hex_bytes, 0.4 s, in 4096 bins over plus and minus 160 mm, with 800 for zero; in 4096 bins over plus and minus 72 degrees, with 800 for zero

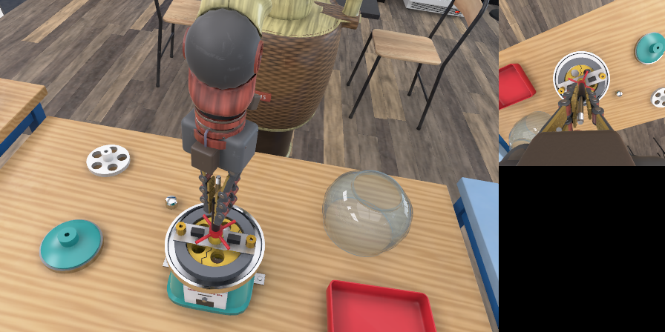R -10 471 350, 0 100 -1, -89 0 45, 13. Base. Camera 1422, 7 73 68, 100 -9 0

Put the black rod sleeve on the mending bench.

80B7FD753800800800EE0800800800
